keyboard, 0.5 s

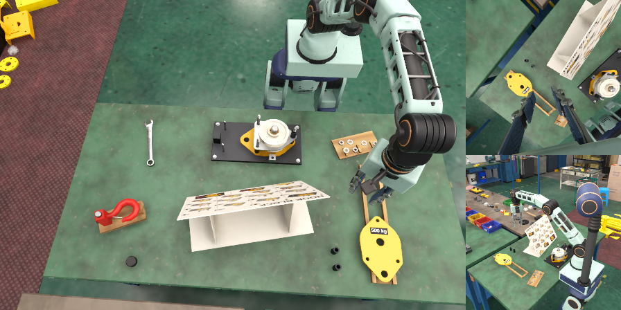R 308 740 259, 0 100 -1, -81 1 58, 42. Base. Camera 1096, -2 90 44, 100 2 0

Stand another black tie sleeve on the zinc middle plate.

> d6 f74 s62 k3 e5 j3
